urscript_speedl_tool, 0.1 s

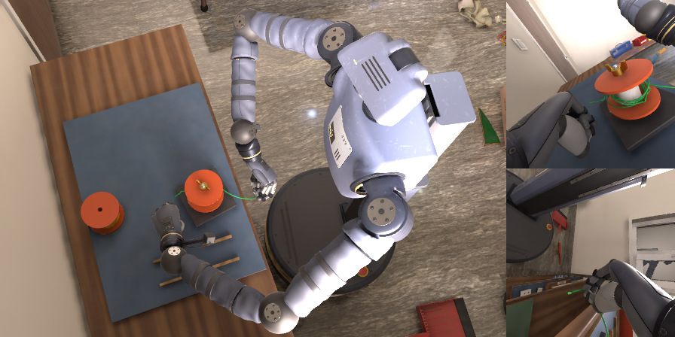R 34 1566 525, -28 79 -55, 92 4 -40, 0, tips 15 44 122, 23 53 124, 6 54 123, -10 40 63, -21 39 56. L -207 1502 446, 1 93 38, 36 35 -86, 0, tips 21 -44 80, 18 -47 124, 6 -43 74, -10 -40 66, -22 -39 60. Base. Camera 2355, 1 93 36, 100 -1 0

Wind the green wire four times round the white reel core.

speedl(in_tool([-0.003, 0.001, -0.036, -0.05, 0.00, 0.37]), a=5) # right
rq_move(254) # right
set_thumb([-0.001, -0.010, -0.003]) # right
set_index([0.012, 0.013, 0.012]) # right
set_middle([0.000, 0.000, 0.000]) # right
set_ring([0.000, 0.000, 0.000]) # right
set_little([-0.006, -0.010, -0.005]) # right
speedl(in_tool([0.000, 0.000, 0.000, 0.00, 0.00, 0.00]), a=5) # left
rq_move(255) # left
set_thumb([0.000, 0.000, 0.000]) # left
set_index([0.000, 0.000, 0.000]) # left
set_middle([0.000, 0.000, 0.000]) # left
set_ring([0.000, 0.000, 0.000]) # left
set_little([0.000, 0.000, 0.000]) # left
set_base([0.000, 0.000, 0.00])
